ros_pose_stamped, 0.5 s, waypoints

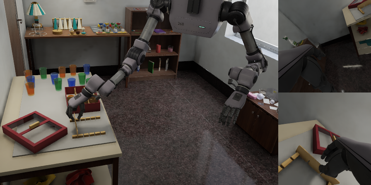R 614 -421 81, 6 -6 -100, 81 -59 8, 16, tips 15 31 124, 22 63 125, 5 62 125, -11 40 66, -27 38 60. L 349 320 193, 0 0 -100, -96 28 0, 96, tips 15 12 123, 26 -105 124, 5 -106 125, -16 -106 122, -40 -102 103. Base. Camera 1550 394 862, -81 -38 -45, -45 89 6
right_pose: {position: {x: 0.6136, y: -0.4209, z: 0.0814}, orientation: {x: 0.891, y: 0.453, z: 0.011, w: 0.039}}
right_gripper: {position: 0.0165}
right_thumb: {thumb_x: 0.0146, thumb_y: 0.0312, thumb_z: 0.1239}
right_index: {index_x: 0.0219, index_y: 0.0628, index_z: 0.1250}
right_middle: {middle_x: 0.0050, middle_y: 0.0625, middle_z: 0.1249}
right_ring: {ring_x: -0.0113, ring_y: 0.0398, ring_z: 0.0655}
right_little: {little_x: -0.0270, little_y: 0.0376, little_z: 0.0596}
left_pose: {position: {x: 0.3494, y: 0.3198, z: 0.1930}, orientation: {x: -0.601, y: 0.799, z: -0.001, w: 0.001}}
left_gripper: {position: 0.0960}
left_thumb: {thumb_x: 0.0150, thumb_y: 0.0120, thumb_z: 0.1231}
left_index: {index_x: 0.0259, index_y: -0.1054, index_z: 0.1244}
left_middle: {middle_x: 0.0050, middle_y: -0.1062, middle_z: 0.1253}
left_ring: {ring_x: -0.0161, ring_y: -0.1063, ring_z: 0.1217}
left_little: {little_x: -0.0397, little_y: -0.1020, little_z: 0.1032}
base: {forward: 0.0000, left: 0.0000, turn_left: 0.000}

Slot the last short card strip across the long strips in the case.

right_pose: {position: {x: 0.6137, y: -0.4221, z: 0.0773}, orientation: {x: 0.891, y: 0.452, z: 0.013, w: 0.039}}
right_gripper: {position: 0.0163}
right_thumb: {thumb_x: 0.0147, thumb_y: 0.0312, thumb_z: 0.1239}
right_index: {index_x: 0.0221, index_y: 0.0632, index_z: 0.1252}
right_middle: {middle_x: 0.0050, middle_y: 0.0615, middle_z: 0.1249}
right_ring: {ring_x: -0.0114, ring_y: 0.0398, ring_z: 0.0652}
right_little: {little_x: -0.0273, little_y: 0.0375, little_z: 0.0597}
left_pose: {position: {x: 0.3495, y: 0.3200, z: 0.1928}, orientation: {x: -0.601, y: 0.799, z: -0.001, w: 0.001}}
